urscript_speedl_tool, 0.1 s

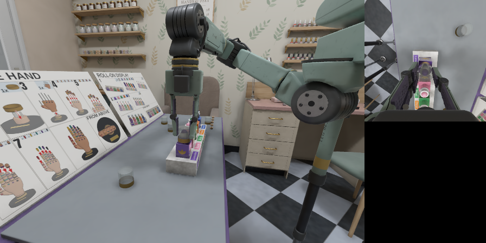R 7 139 403, 0 100 0, -98 0 20, 31. Base. Camera 263, 0 28 96, 100 -1 0

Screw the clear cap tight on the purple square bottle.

speedl(in_tool([0.000, 0.000, 0.000, -0.01, -0.02, -0.99]), a=5)
rq_move(254)
set_base([0.000, 0.000, 0.00])
